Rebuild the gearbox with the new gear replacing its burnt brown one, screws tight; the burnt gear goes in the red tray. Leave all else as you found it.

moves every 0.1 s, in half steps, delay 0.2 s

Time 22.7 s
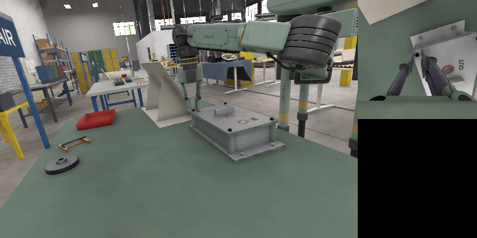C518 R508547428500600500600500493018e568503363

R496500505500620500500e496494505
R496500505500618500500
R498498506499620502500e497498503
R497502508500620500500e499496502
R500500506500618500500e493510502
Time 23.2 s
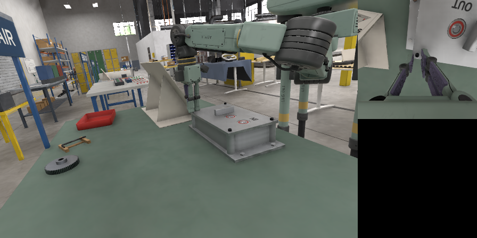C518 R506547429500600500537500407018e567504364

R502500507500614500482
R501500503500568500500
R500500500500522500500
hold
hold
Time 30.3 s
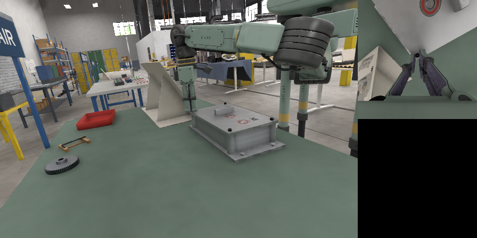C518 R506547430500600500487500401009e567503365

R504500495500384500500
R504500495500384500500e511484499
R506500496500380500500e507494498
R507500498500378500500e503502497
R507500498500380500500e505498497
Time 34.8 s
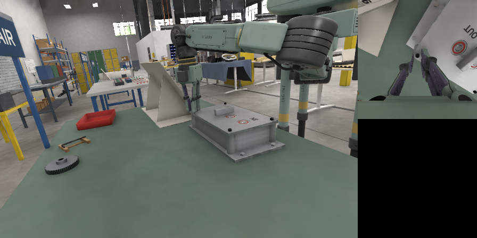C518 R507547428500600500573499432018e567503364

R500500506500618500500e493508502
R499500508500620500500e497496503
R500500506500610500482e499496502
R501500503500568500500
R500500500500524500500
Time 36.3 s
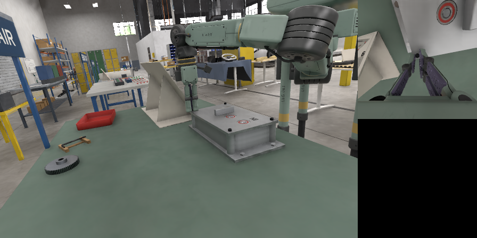C518 R506547429500600500521500402009e568499365

R504500495500382500500e509490499
R506500496500382500500e503502497
R505500497500382500500
R507500498500382500500e503502497
R506500500500380500500
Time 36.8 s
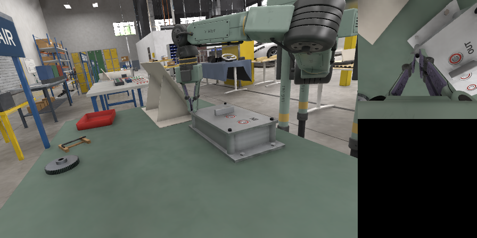C518 R507547428500600500597500476009e571495365

R506500500501380498500e501504498
R506500502501384498500e500500500
R505500504500382500500e498504499
R505500504500382500500e500500500
R504500506501380498500e496506501
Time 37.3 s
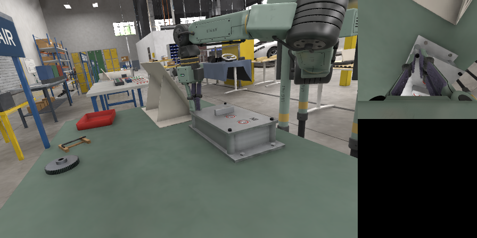C518 R509547428500600500564500577009e572494364

R503500505501380498500e493506502
R501500504500382500500e495504503
R500500506500382500500e495502503
R498502506501384498500e494498504
R497502503501382498500e493506502
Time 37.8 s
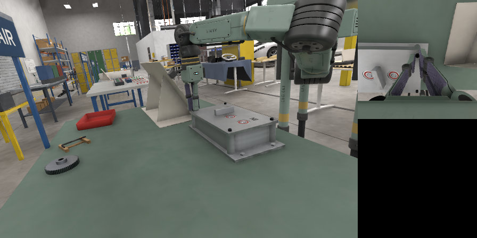C518 R509547430499600500467500595009e572494365

R497502503500380500500e494500504
R495502503500380500500e497496503
R496502501501390498510e495500503
R497502501501434498509
R500502500500476500500
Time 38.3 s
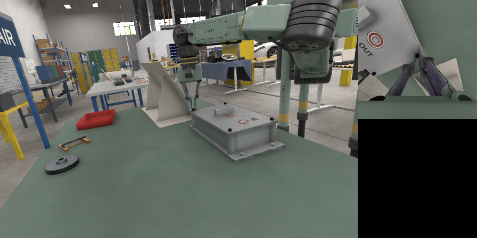C518 R508547431500600500400500501009e570494366

hold
hold
hold
R502500501500550500500
R504500499500600500500e489540490
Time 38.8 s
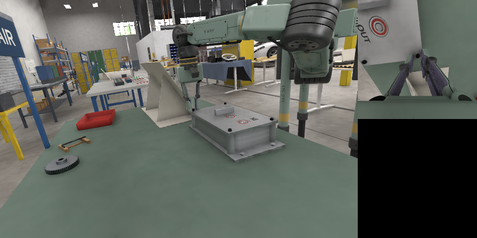C518 R508547431500600500402500481018e570493366

R507500498500618500500
R505500497500618500500
R506500496500618500500e496526494
R504500495500616500500e504508495
R503500492500620500500
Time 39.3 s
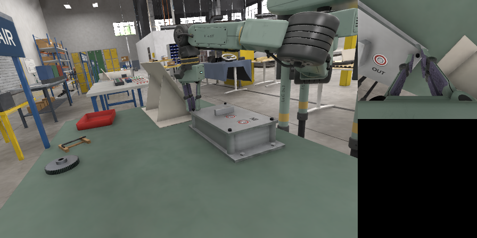C518 R509547431500600500426500568018e568502364

R502500494500618500500e505498497
R499500496500618500500e504492499
R498500493499618502500e504490501
R496500494500616500500
R496500494500620500500e500500500
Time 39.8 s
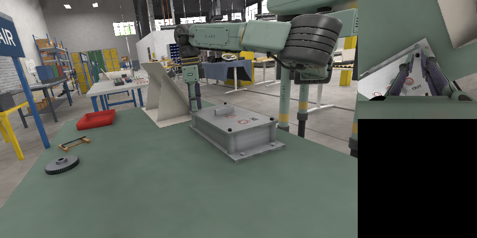C518 R509547429500600500529500596018e569503363

R495500496500618500500e500498500
R494500498499620502500e499496502
R494502500500618500500e497498503
R494500500500618500500e495504503
R495500503500618500500e497498503
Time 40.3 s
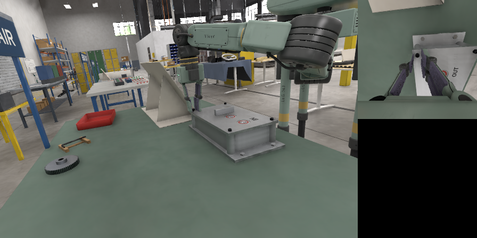C518 R508547428500600500599500514018e569503363

R495500503500618500500
R494500504500618500500e497496503
R496500505500620500500
R498498506499618502500e497500501
R498500506500618500500e499492504
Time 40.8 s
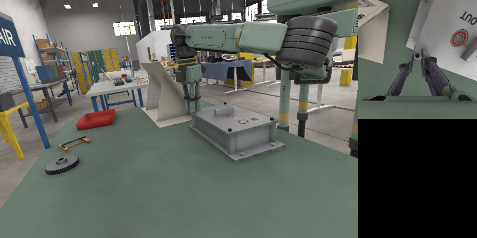C518 R506547428500600500556500417018e567504364

R500500506500616500500
R502500507500610500482
R501502503500568500500
R499500502500526500500
R500500500
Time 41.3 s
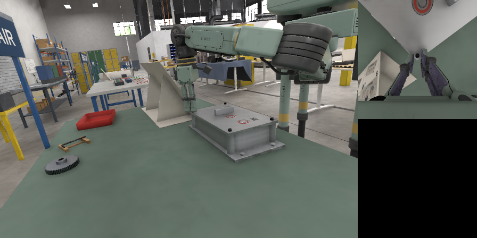C518 R506547430500600500457500410013e565506365

hold
hold
R500500500500492500500
R499500497500450500500
R499498496500404500500
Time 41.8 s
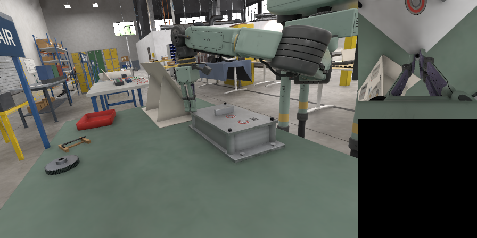C518 R506547430500600500453500412009e565507365

R500498494500386500500
R500498494500384500500
R502498494500382500500e520456503
R504498495500380500500
R504498495500380500500e516472501
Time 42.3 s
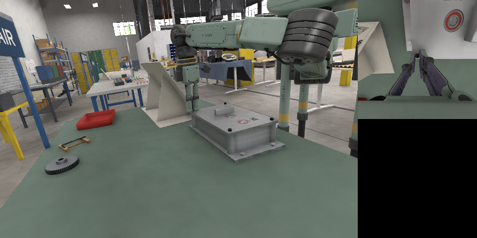C518 R506547429500600500531500405009e568500364

R506498496500384500500e509492499
R505498497500382500500e501506496
R507498498501382498500e503500497
R506498500500382500500e503502497
R506498500500380500500e504496499
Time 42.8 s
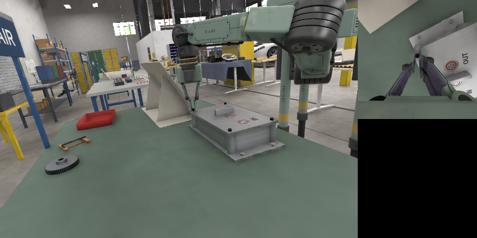C518 R508547428500600500600500498009e571495364

R506498502501382498500e504492501
R505498504500380500500e504492501
R505498504500380500500e498504499
R504498506500380500500e497498503
R503498505501384498500e495504503
